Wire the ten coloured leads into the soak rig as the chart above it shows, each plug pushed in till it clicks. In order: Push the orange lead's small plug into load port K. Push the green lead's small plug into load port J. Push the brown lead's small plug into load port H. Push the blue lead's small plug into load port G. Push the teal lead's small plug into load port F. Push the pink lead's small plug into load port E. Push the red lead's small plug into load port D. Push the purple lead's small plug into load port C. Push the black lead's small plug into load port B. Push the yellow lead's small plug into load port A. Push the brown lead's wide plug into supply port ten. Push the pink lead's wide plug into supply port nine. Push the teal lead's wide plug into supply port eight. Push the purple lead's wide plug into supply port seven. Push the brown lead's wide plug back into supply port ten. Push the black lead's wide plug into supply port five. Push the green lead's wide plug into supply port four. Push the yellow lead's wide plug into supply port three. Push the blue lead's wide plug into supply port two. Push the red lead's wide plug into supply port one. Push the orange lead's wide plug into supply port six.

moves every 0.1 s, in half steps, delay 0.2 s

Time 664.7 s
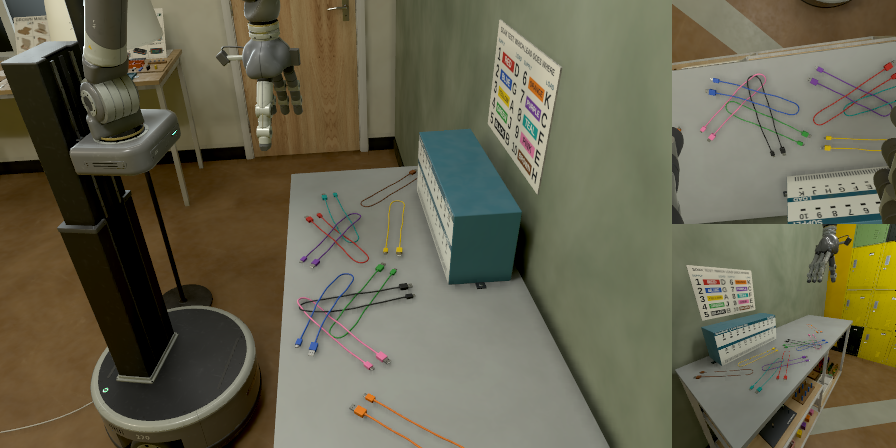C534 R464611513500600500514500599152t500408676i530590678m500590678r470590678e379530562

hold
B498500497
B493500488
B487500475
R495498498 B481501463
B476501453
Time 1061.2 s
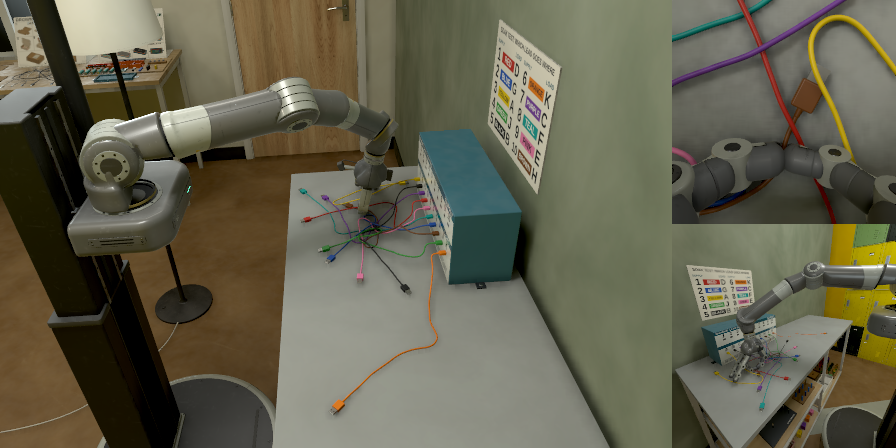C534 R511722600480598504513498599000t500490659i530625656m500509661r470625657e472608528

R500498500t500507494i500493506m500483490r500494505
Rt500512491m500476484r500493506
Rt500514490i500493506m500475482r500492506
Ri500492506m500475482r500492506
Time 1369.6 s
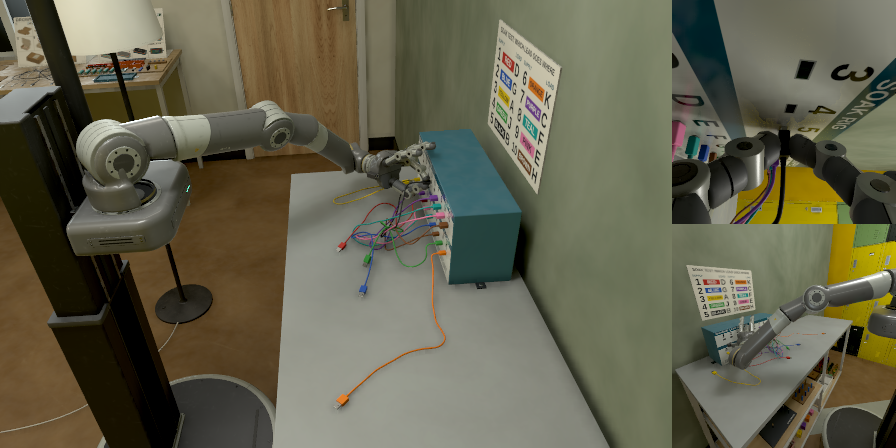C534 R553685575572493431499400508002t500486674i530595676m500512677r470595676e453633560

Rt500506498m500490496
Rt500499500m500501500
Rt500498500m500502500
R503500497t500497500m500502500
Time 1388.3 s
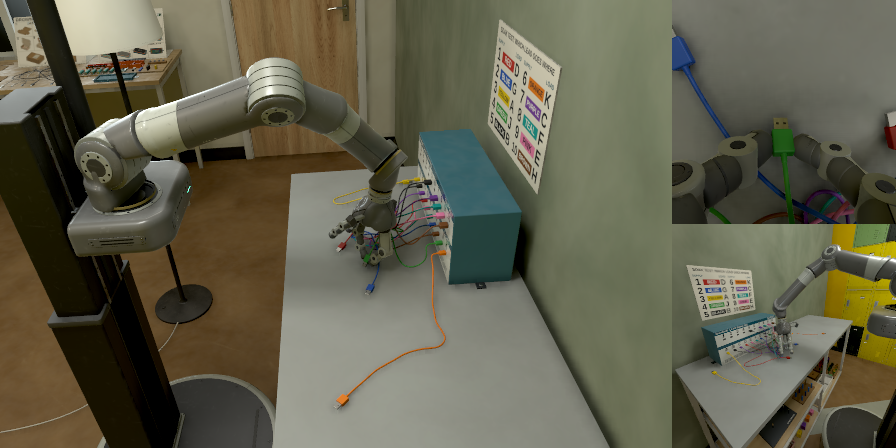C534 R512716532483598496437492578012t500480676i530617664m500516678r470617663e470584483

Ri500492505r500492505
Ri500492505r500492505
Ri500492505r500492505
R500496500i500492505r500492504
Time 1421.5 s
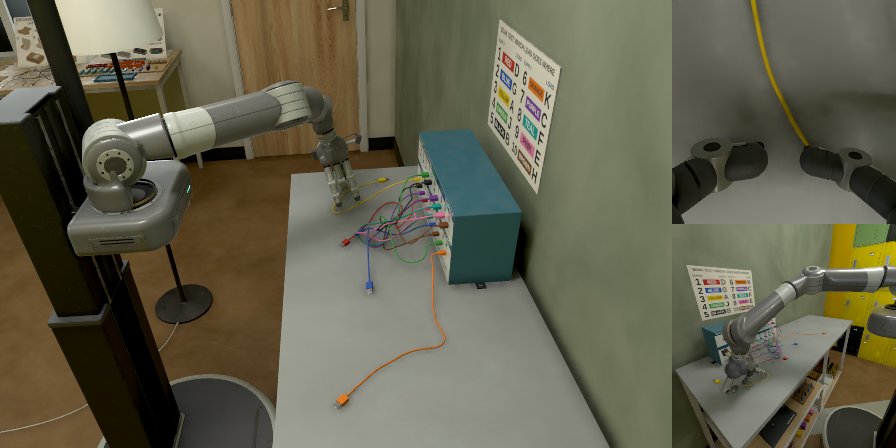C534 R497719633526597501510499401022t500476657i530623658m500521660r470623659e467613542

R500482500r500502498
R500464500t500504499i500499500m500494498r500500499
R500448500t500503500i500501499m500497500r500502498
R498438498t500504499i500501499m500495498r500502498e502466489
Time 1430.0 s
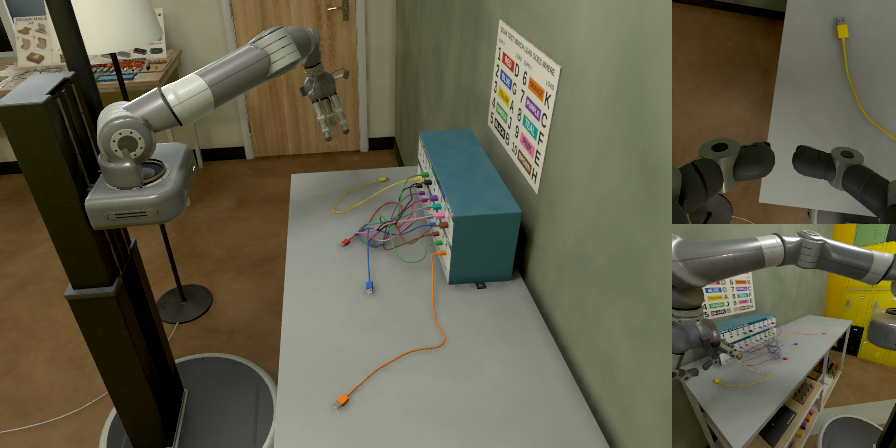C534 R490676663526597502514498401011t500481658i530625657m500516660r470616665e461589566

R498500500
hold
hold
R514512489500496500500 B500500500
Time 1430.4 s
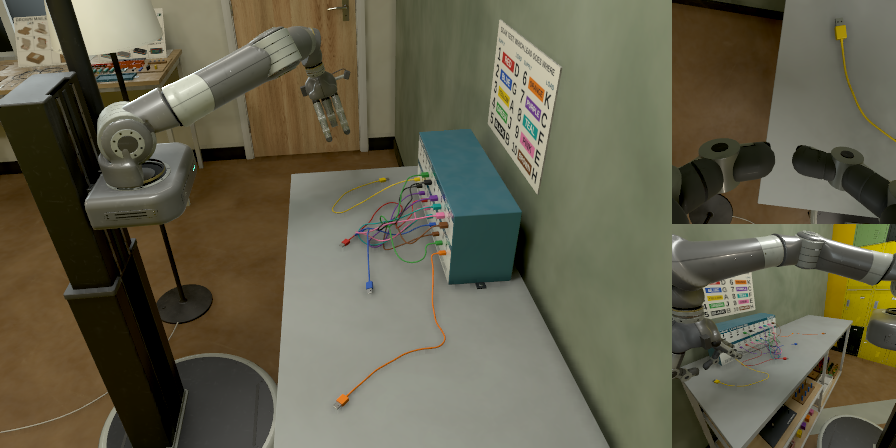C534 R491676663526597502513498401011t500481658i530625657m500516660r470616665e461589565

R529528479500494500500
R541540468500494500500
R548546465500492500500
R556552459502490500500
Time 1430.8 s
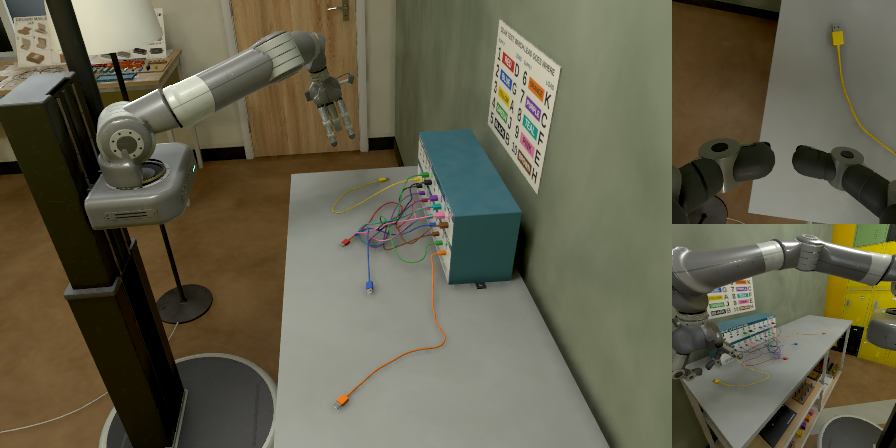C534 R495680660526597502516498401011t500481658i530625657m500516660r470616665e463591563

R561558454502490500500
R562560452500490500500e523544459
R561560454500490500500e521550460
R552562460500492498500e516548467
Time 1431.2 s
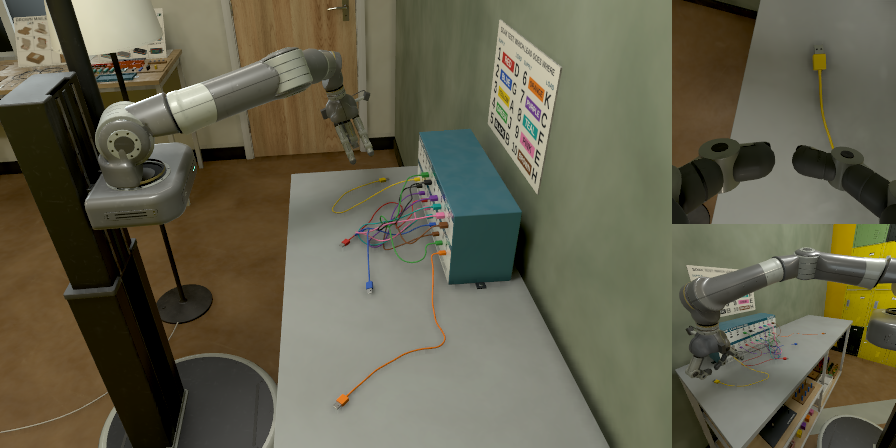C534 R508693651525597504524498403011t500481658i530625657m500516660r470616665e468598556

R545562465502494498500
R529560479502494500500
R516558487
R505550495
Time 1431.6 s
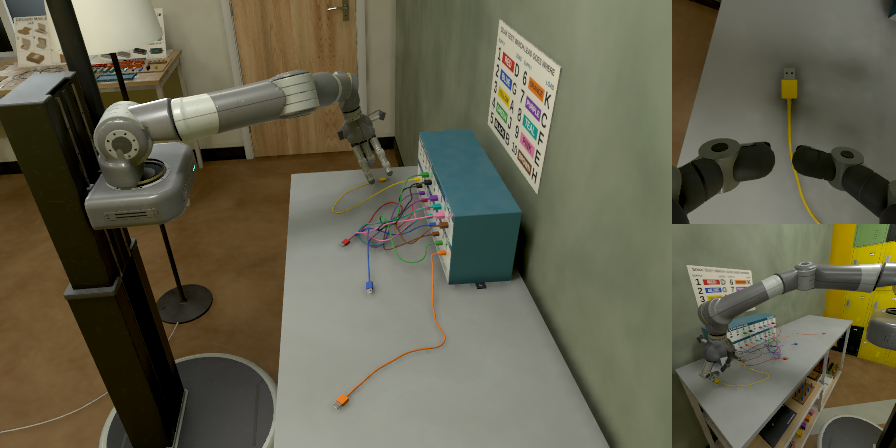C534 R519706642525597506530498405011t500481658i530625657m500516660r470616665e472609549

R500538500
R500522500
hold
hold
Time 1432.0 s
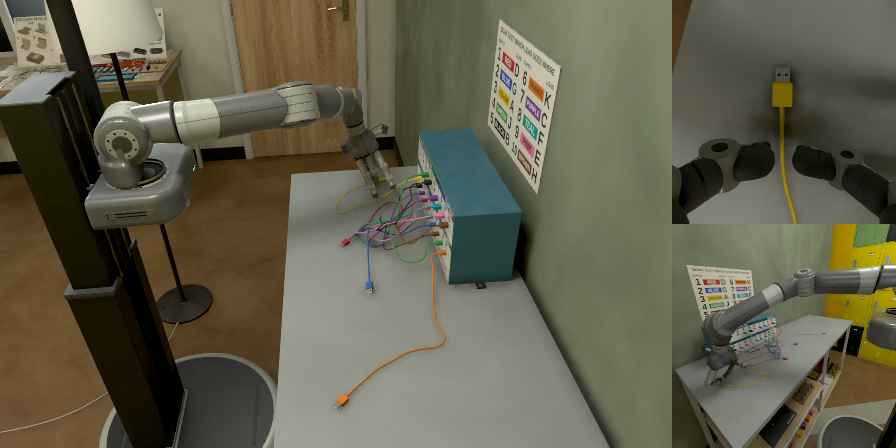C534 R520717641525597506531498405011t500481658i530625657m500516660r470616665e472616549

hold
R517512505500496500500t500502500m500499500r500509492
R532524510500494500500t500504499i500497503m500495498r500507494
R526526508t500502499i500499500m500498499r500508493
R513520504t500504498i500497502m500494497r500503497
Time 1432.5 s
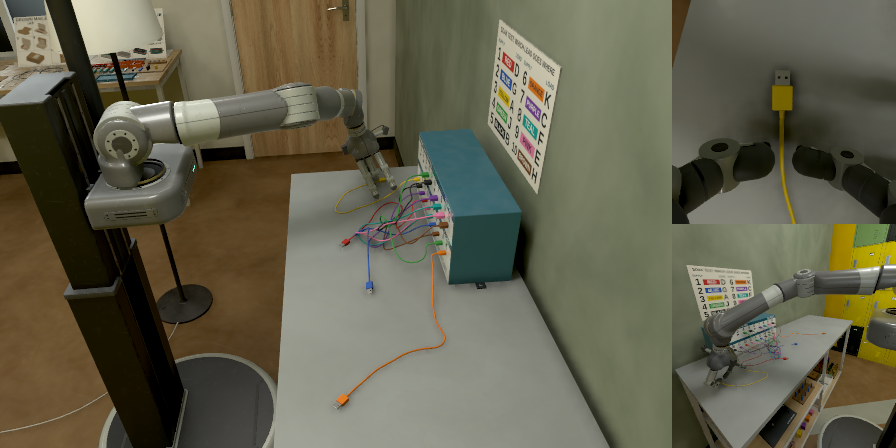C534 R522718642525597507532498405011t500481658i530625657m500516660r470616664e472618550

R504516499t500501500i500501499m500499500r500505496
R504516499t500503499i500496504m500496499r500501499
Rt500501502i500501499m500500503r500504497
R502510498t500503501m500498502
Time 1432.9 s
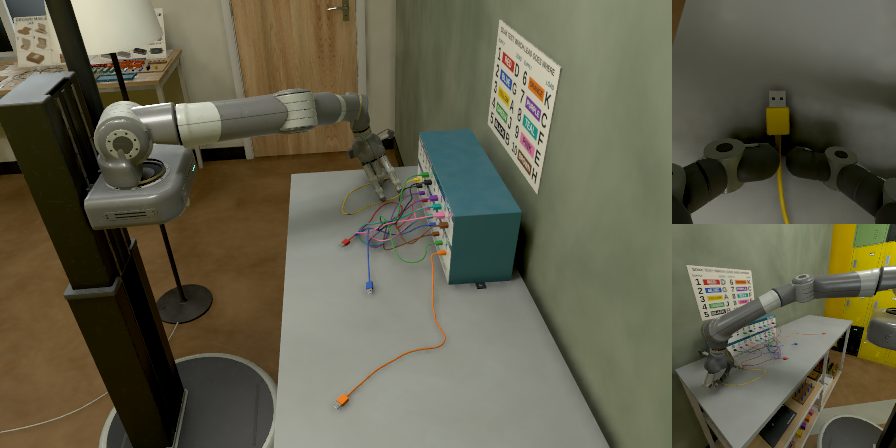C534 R525722643525597506533497406003t500485656i530623658m500511657r470621660e471622554

Rt500504501m500497502
Rt500504500m500496500
Rt500504500m500495500
R500498498t500504500m500494499
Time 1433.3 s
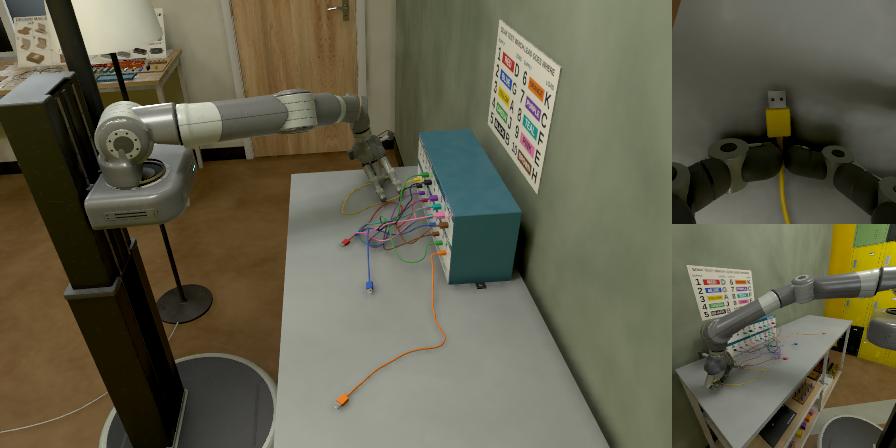C534 R526723643525597505533496406000t500487657i530625656m500510660r470626656e470622555

R500490498t500504500m500494499
R502482500t500505497i500497503m500490494r500496504
R500476500t500512492i500495505m500481487r500493506
R500482500t500516488i500493506m500474480r500493506
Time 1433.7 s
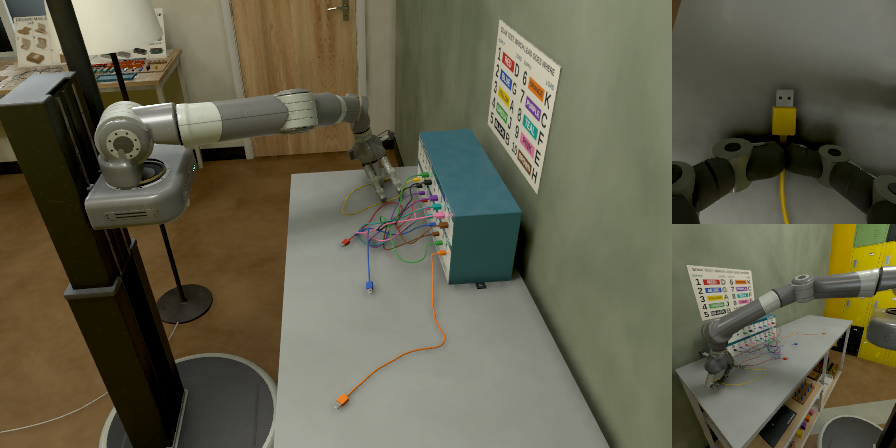C534 R526722643525597506533497406000t500489659i530625656m500508662r470625656e471622554

Ri500492506r500492506
Ri500492506r500492506
Ri500492506r500492506
Ri500492505r500492505
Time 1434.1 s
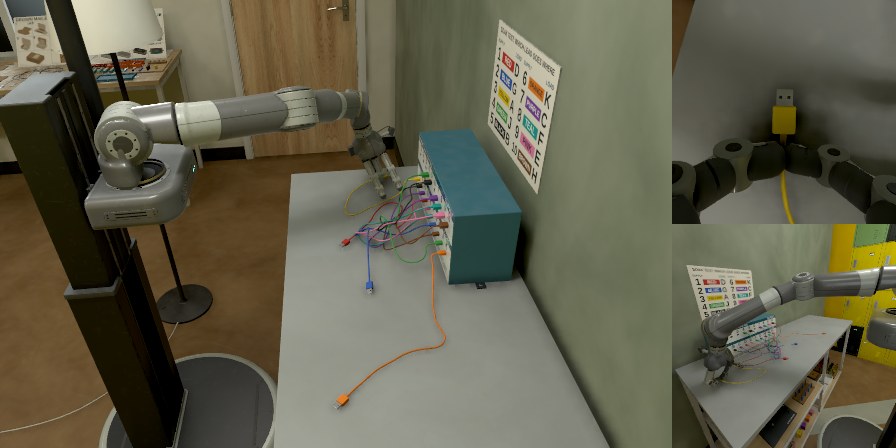C534 R526719643525597507533499406000t500490659i530617663m500508662r470618663e471620553

R500500500500498500500i500492505r500492505
Ri500492505r500492505
Ri500492505r500492505
Ri500492505r500492504
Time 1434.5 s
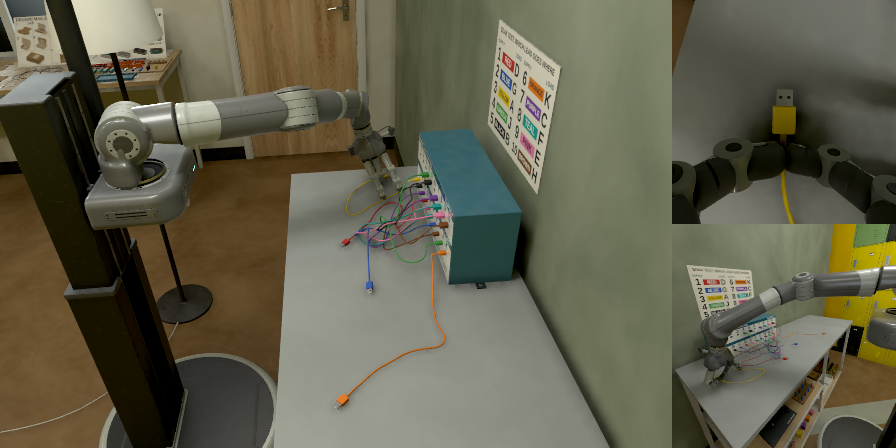C534 R526719643525597507533498406000t500490659i530609668m500508662r470608670e471620553

R496506509500508500500i500492505r500494503e496508511
R494512521498520500500i500493504r500495503e486514533
R492516526498524500500i500495503r500493503
R492518522500522500500i500496502r500493503
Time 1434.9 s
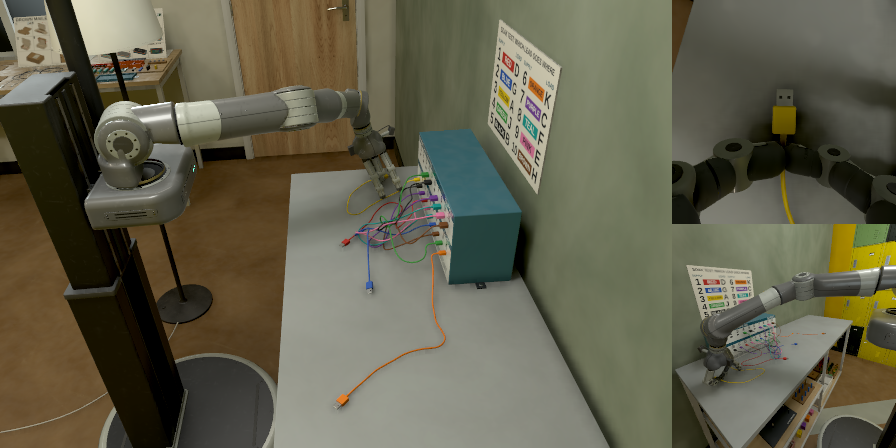C534 R526719643526597506531497405000t500490659i530604672m500508662r470603672e471620554

R492516514502514500500i500497501r500493504
R495514507m500474481
Rt500513490i500503498m500479484r500495503
R496512503506504501500t500504495i500515491m500491492r500504497
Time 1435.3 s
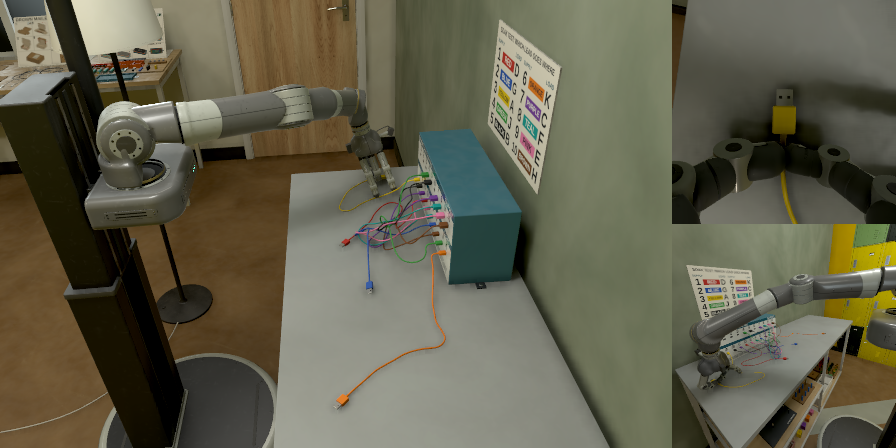C534 R525720647527596498518493402000t500490659i530599675m500508662r470608669e467622563

Rt500496498i500520487m500504497r500513490
Rt500494500i500519487m500507499r500514490
Rt500493500i500513489m500508499r500512490
Rt500496501i500507494m500505501r500508493
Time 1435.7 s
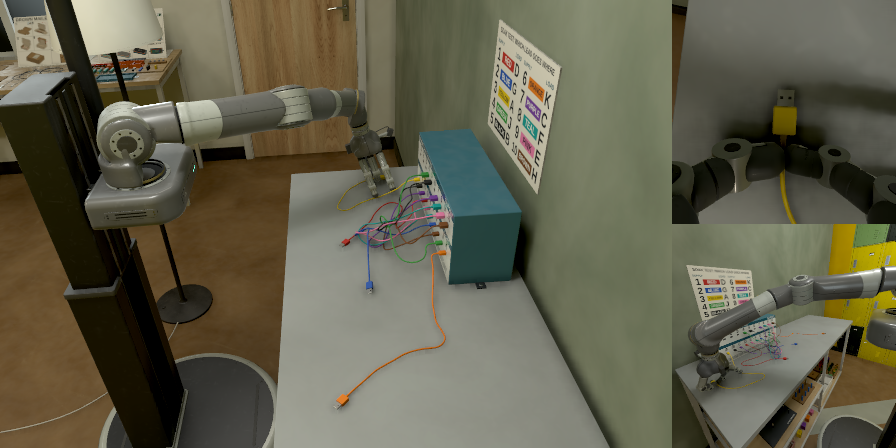C534 R524722648526596498517494402000t500489657i530611667m500508660r470615664e467623564

Rm500501500r500502498
Rr500499501
R504502499r500498502
R510508498
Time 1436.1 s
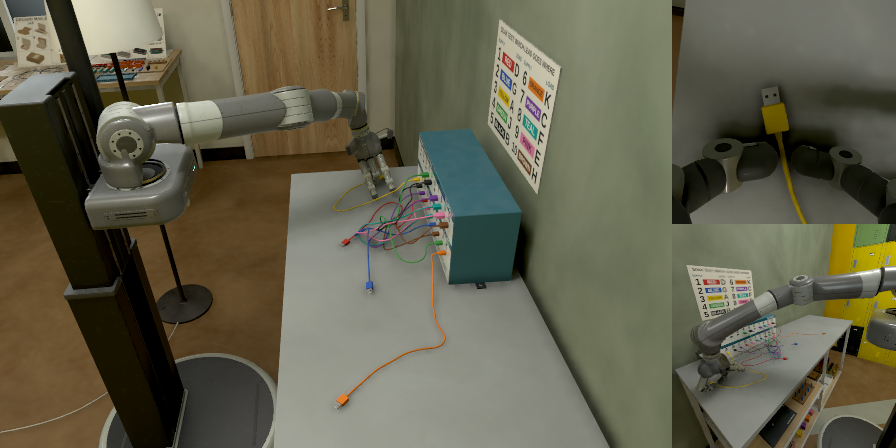C534 R524722648526596500516496401008t500483658i530624657m500515660r470627655e467623563

R508508499
hold
R502504498
hold
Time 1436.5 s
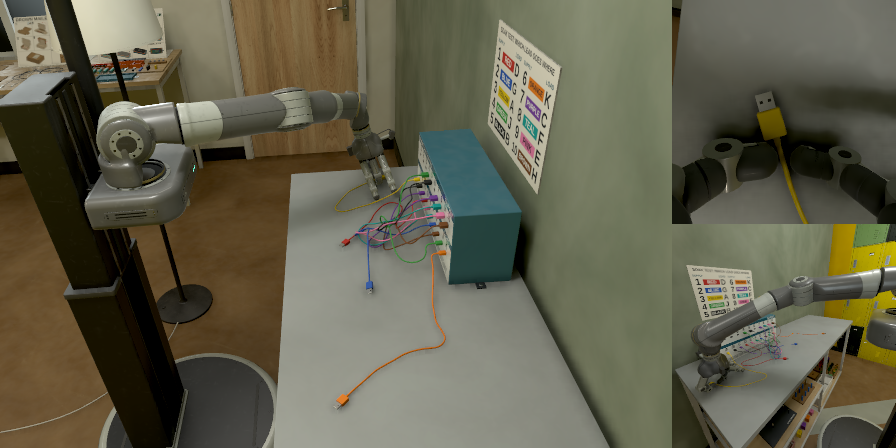C534 R526723647526597500516496401007t500484657i530624657m500515660r470625656e467624563

hold
hold
R502502500500486500500
R504500501500472500500
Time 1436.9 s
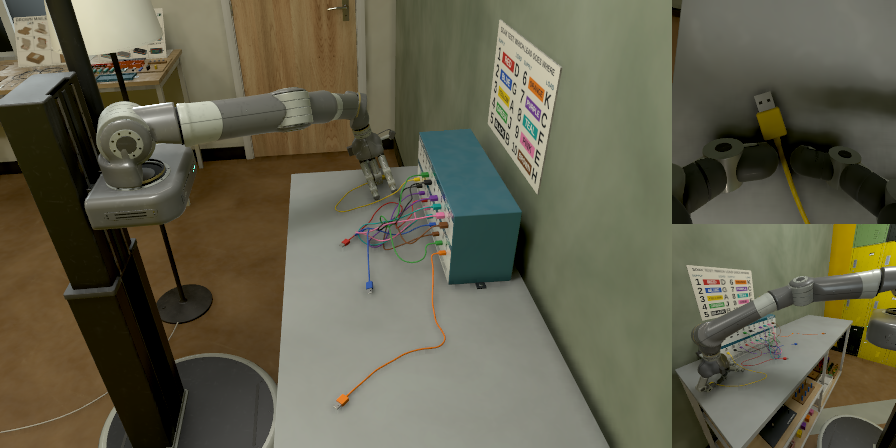C534 R526723647526596501516496401007t500484657i530624657m500515660r470625657e467624563

R504500501500472500500
R504502501500478500500t500499501
R502502502500488500500
R502504500
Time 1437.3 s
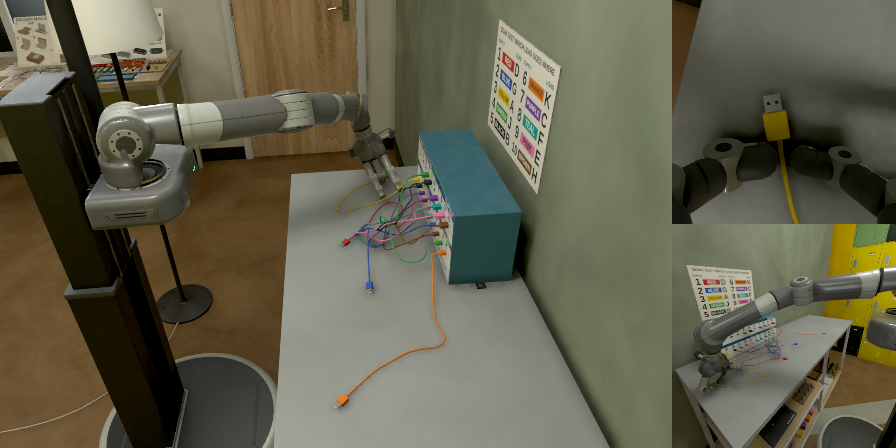C534 R526723648526597504529496404007t500484657i530624657m500515660r470625657e468624560

Rt500499502
hold
R500502500500500500500t500503501m500496500
Rt500504501
R502504498m500496500
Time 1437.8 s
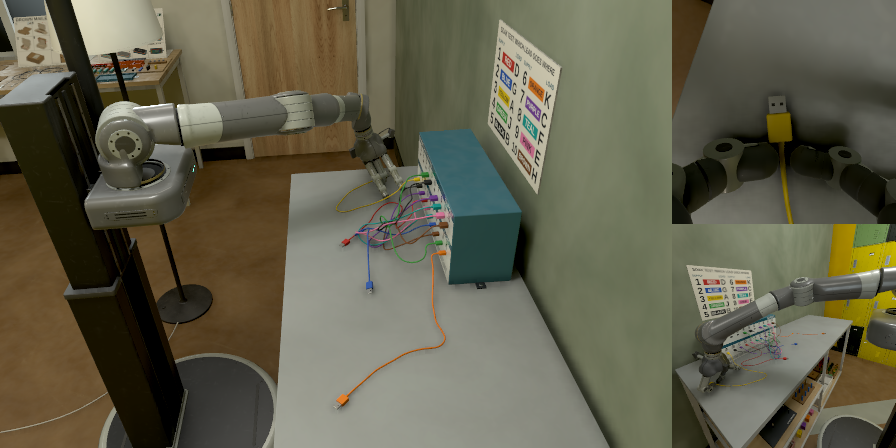C534 R527723648525597506536496407007t500484657i530624657m500515660r470625657e468625560

Rt500504500m500495500
R500502498
R500496498t500503500m500495500
R500490500t500501499m500496498r500499501
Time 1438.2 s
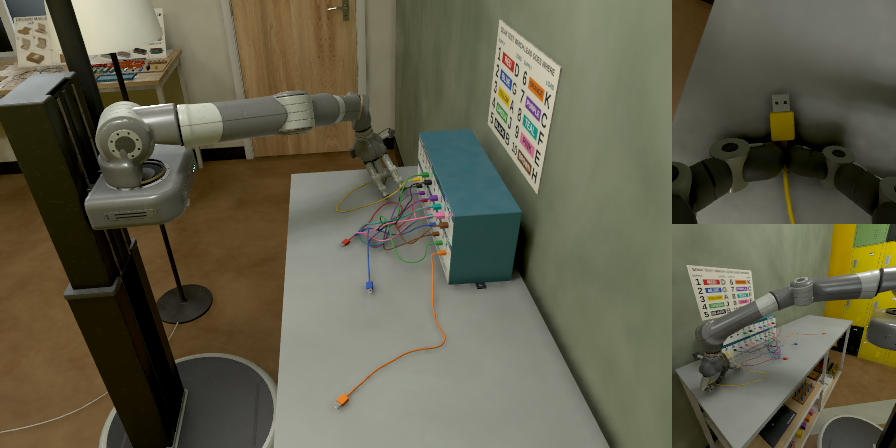C534 R527723648525597506536497407000t500488657i530624657m500510660r470625657e468625559

R500480500t500508495i500494505m500486491r500495505
R500474500t500511493i500493506m500482488r500493506
Rt500508495i500492506m500487492r500492506
R500494500t500507496i500492506m500488493r500490508
